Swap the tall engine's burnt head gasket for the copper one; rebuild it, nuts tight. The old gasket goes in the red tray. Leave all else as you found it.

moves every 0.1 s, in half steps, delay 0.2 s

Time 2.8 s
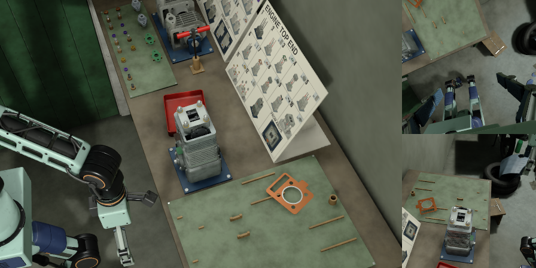C553 R440796397500600500519500402138e359698419

hold
R500494500
R500482500e500482500
R500466500e500464500
R500452500e500456500
R500448500e498458500
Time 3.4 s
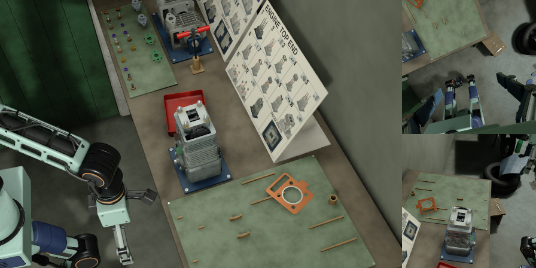C553 R440792397500600500519500402138e359694419

R500452500e498458500
R500458500e500458500
R500462500e502458500
R500466500e504458501
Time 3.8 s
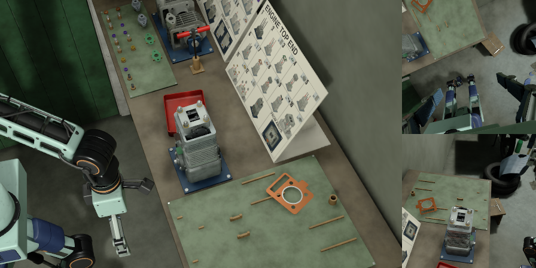C553 R439781397500600500519500402138e358685419

R500480500e504468499
hold
hold
hold
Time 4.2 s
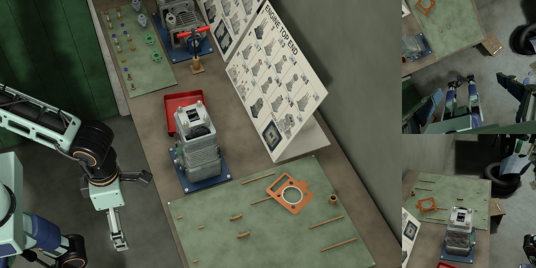C553 R440776397500600500519500402138e359678419

hold
hold
R500500500 B504499502
B515497508
B530494516
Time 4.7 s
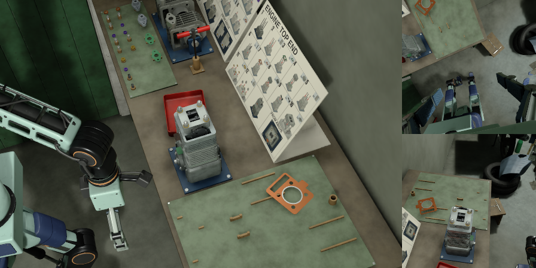C553 R440776397500600500519500402138e359678419

B543491522
B552489527
B553489528
B550490526
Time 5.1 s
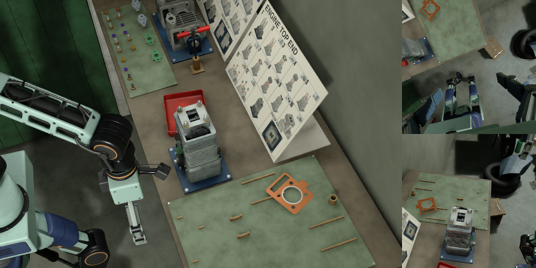C553 R455776402500600500524500403138e376678420

B542491521
B528494515
B512497507
hold
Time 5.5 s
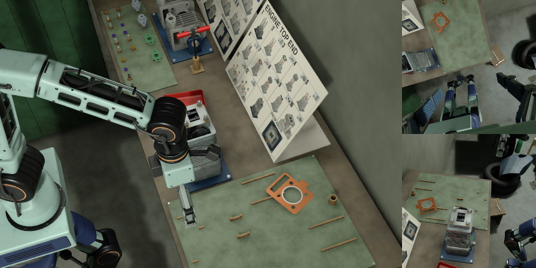C553 R477777411499600500531500405138e395678423

hold
hold
hold
hold
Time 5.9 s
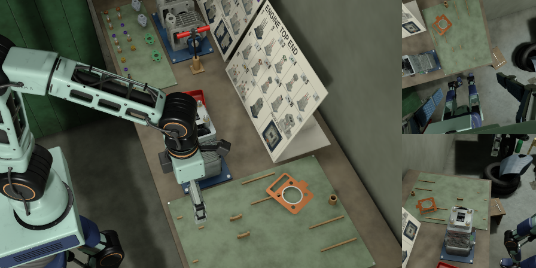C553 R478776412500600500532500405138e395678423

R501502516500500500460
R504504540500500500460
R506506567500500500460
R508506590500500500460
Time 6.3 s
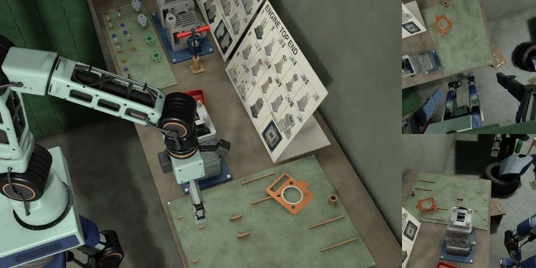C553 R479777414500600500532500405135e396678423

R509508600500500500460
R509508600500500500460
R509508600500500500460
R508508604502500498460
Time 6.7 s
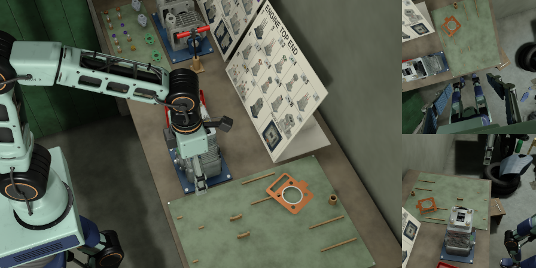C553 R480778433499600500532500405083e398679426

R509508602502500498468
R509508600
R509508600
R509508600
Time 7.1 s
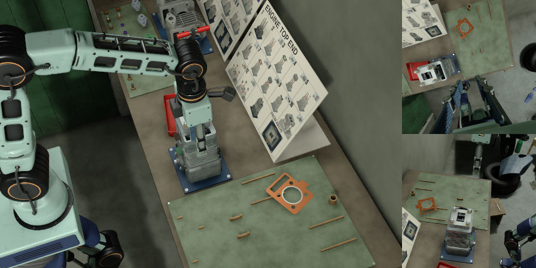C553 R483780455500600500532500405029e405680430

R509508600
R509508602
R508508598
R507508593
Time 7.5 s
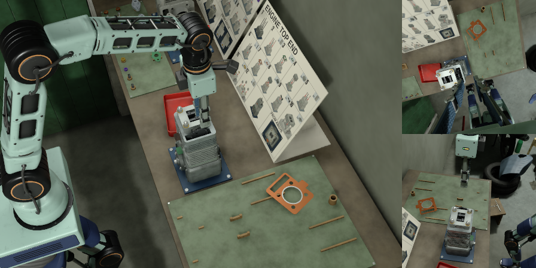C553 R485782477500600500532500405030e414684437

R507506573
R504504550
R501502525
hold
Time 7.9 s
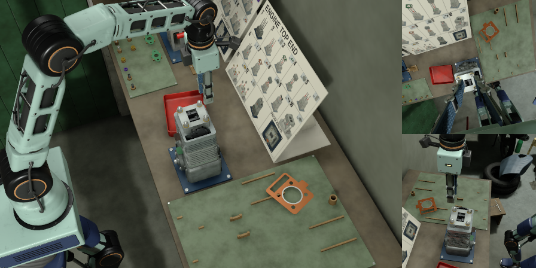C553 R487784495500600500532500405030e420688444

hold
hold
hold
R492506500500524500494
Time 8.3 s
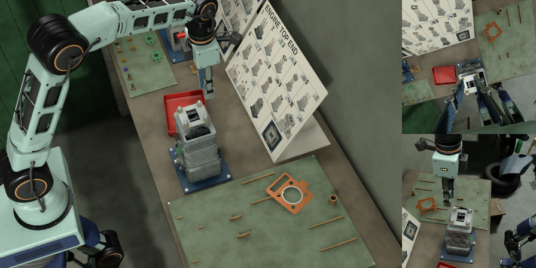C553 R487784497500600500532500405030e421688444

R481512502500554500500
R471518502500582500500
R465520501500602500500
R461522500500612500500
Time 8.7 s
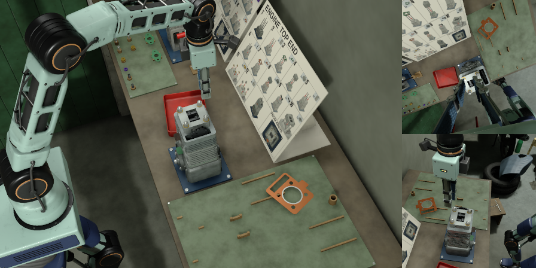C553 R484785497500600500505500400024e418687445

R459524501500612500500
R461524502500614498500
R461524502500614500500
R461526502502612500500
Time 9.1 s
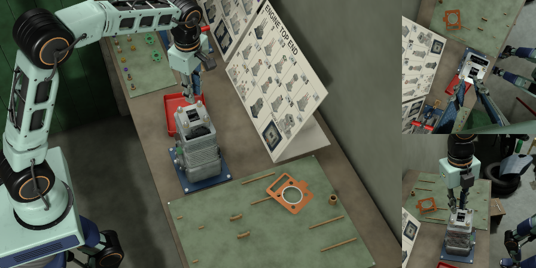C553 R476791498500600500430500429024e412685447

R465528501502608500500
R477536501500580500500
R489542502500552500500
R496536501500528500500
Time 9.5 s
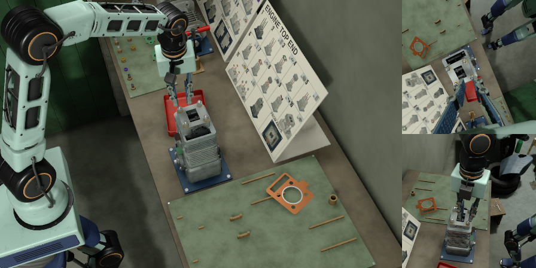C553 R468796498500600500400500501024e408684448

R498522500500508500476
R500510498
R502504500500500500500
R500500500
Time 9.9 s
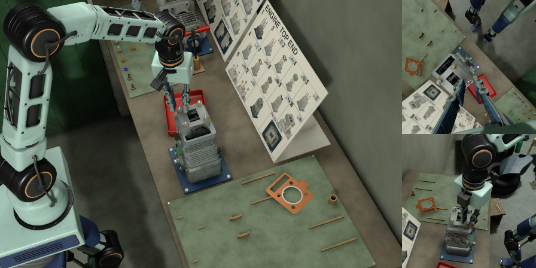C553 R467803498500600500402500518019e409685450

hold
hold
hold
hold
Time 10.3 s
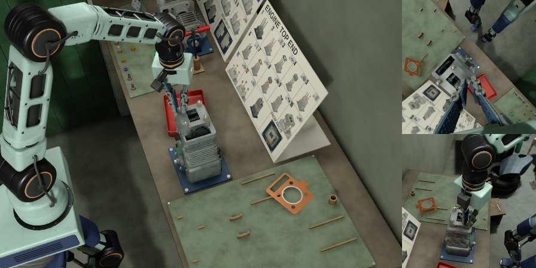C553 R467803498500600500402500519012e409685451

R500500500500450500500
R500500500500400500500
R502500500500382500500
R502500500500378500500
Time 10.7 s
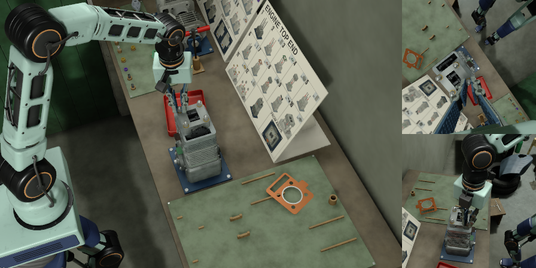C553 R467803498500600500401500484012e410685449

R502500500498378500500
R502500500498380500500
R504500501500380500500
R504500501500378500500
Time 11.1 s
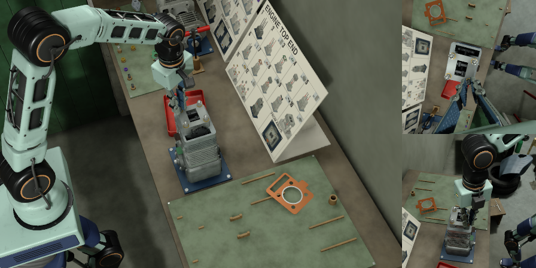C553 R467803498500600500452500412012e412685447

R504500501500378500500
R504500501498378500500
R504500501498378500500e518504483
R504500501500382500500
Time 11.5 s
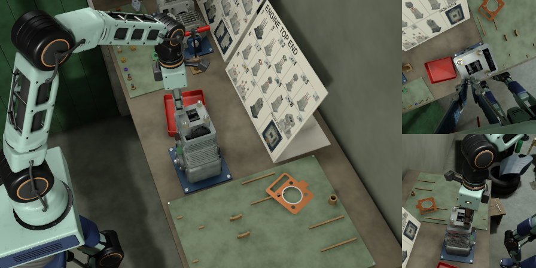C553 R466803498500600500540500408012e415686444

R503500503500380500500
R503500503500378500500
R503500503500380500500
R503500503500382500500
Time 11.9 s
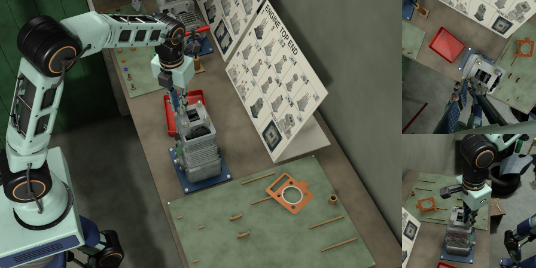C553 R467803498500600500597500474012e418686441

R503500503500378500500
R502500502500382500500
R502500502500380500500e525508479
R502500502500380500500
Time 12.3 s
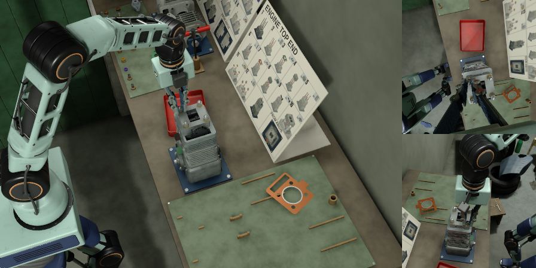C553 R467803498500600500581500559012e422687437

R502500502500380500500
R502500500498380500500
R502500500498380500500
R502500500498388500510
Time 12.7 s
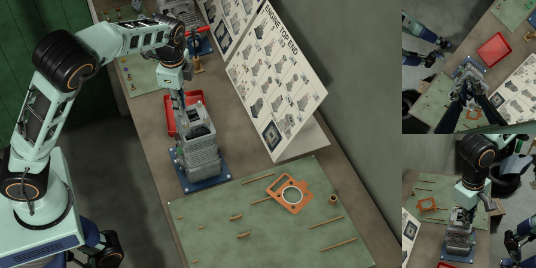C553 R467803498500600500505500600012e427689432

R502500500500432500509
R502500498500476502500
hold
hold
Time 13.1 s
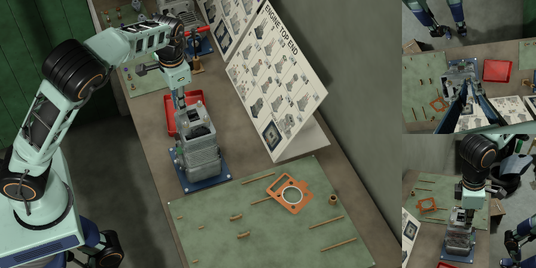C553 R467803498500600500452500588012e431691429

hold
hold
hold
hold
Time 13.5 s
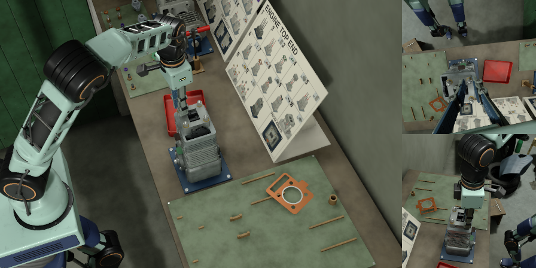C553 R467803498500600500453500588021e431691429

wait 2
R498502500500550498500
R496502499500600498500
R496498501502618500500
R500498502502618500500
R502500500500618500500
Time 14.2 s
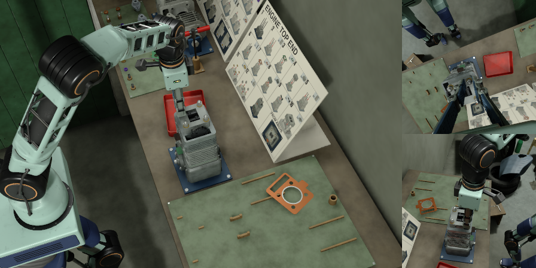C553 R466803498500600500499500600021e426689433

R500500502500620498500
R500500502500620498500
R498500500502620500500
R500500500502618500500
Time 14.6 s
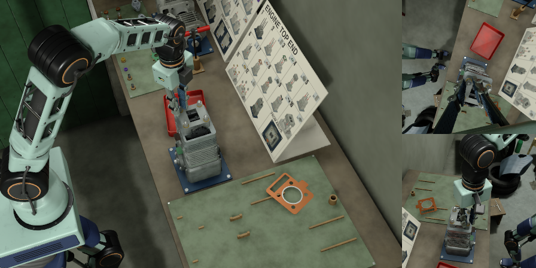C553 R467803498500600500577500563021e421687438

R500498500500618500500
R500498500500620500500
R500500500500622500500
R500500500500622500500
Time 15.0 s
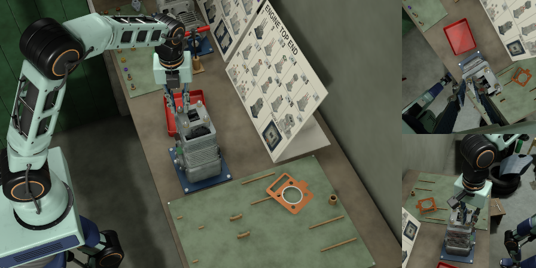C553 R467803498500600500595500469021e418686441

R500500500500618498500
R500500500502620498500
R500500500502620500500
R500500500500622500500
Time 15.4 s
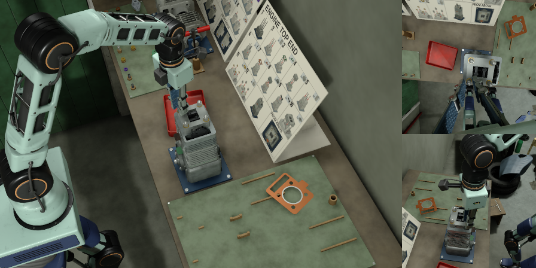C553 R467803498500600500545500411021e415685444

R500500500500620500500
R498500502500620500500
R500500500502620500500
R500500500500618500500
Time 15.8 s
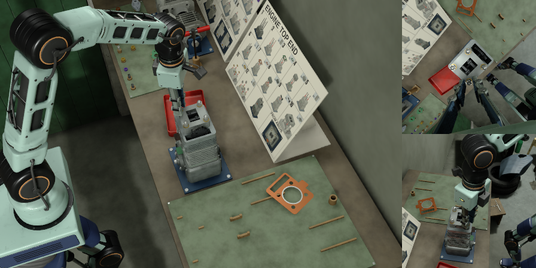C553 R467803498500600500457500410021e412685447

R500500500500616500500
R500500500500602500500
R500500500500580500479
R500500500500546500500
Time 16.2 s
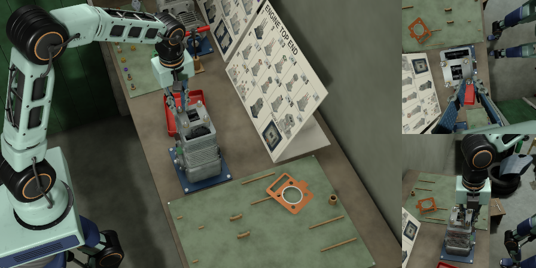C553 R467803498500600500403500474021e410685450

R500500500500516498500
hold
R498500500500500500500
hold
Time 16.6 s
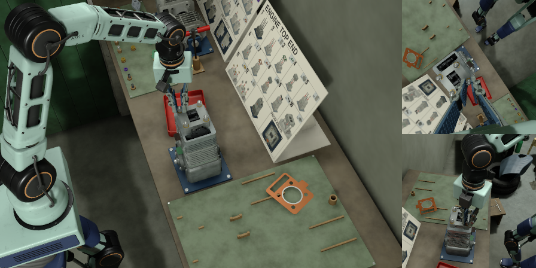C553 R467803498500600500400500503013e409685450

hold
hold
R498500500500450500500
R498500500500400500500
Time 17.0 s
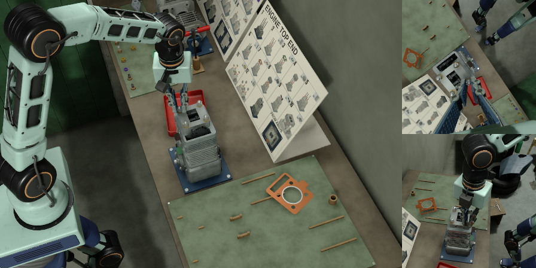C553 R467803498500600500400500504012e409685450

R500500500500380500500
R500500500498378500500
R500500500498380500500e515500485
R500500500498380500500
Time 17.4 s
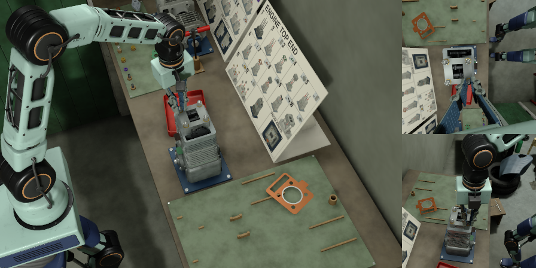C553 R467803498500600500429500430012e411685448

R500500500500380500500
R500500500500380502500
R500500500498380502500
R500500500498382500500
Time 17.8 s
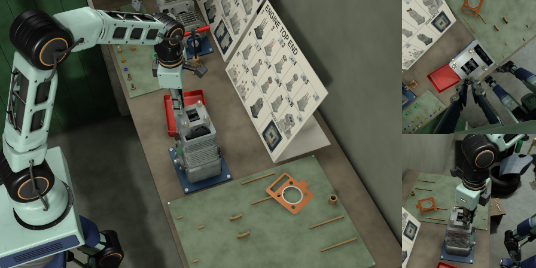C553 R467803498500600500511500401012e414685444

R500500500500378500500
R500500502500380500500
R500500502498382500500
R500500502498380500500
